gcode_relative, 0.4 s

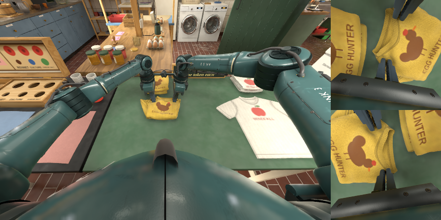R 552 -52 20, -8 15 -99, 100 0 -8, 5. L 554 66 18, -9 -14 -99, -100 -2 9, 6. Base. Head 0 50. Camera 105 0 456, 64 0 -76, 0 -100 0

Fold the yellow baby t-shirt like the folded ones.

T1 G91 G1 X-0.1 Y0.0 Z6.7 A0.1 B-0.5 C0.0 S7.0
T2 G91 G1 X-0.4 Y0.8 Z6.6 A0.0 B-0.5 C0.0 S7.1
